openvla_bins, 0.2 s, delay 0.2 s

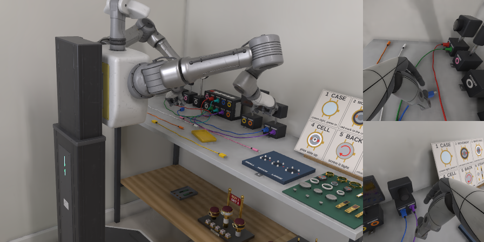R 369 -38 1774, 1 59 81, 99 9 -8, 22, tips 15 24 122, 17 77 124, 7 47 80, -11 44 71. L -9 -89 2202, 41 66 63, 79 8 -60, 3, tips 18 -37 121, 19 -65 122, 7 -47 78, -11 -44 70. Base. Camera 655, 6 -95 -32

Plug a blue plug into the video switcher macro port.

128 128 128 128 128 128 54 128 128 128 128 128 128 128 128 128 128 128 128 129 133 132 125 130 126 16 128 128 128 128 128 128 128 128 128 128 128 128 128 128 128
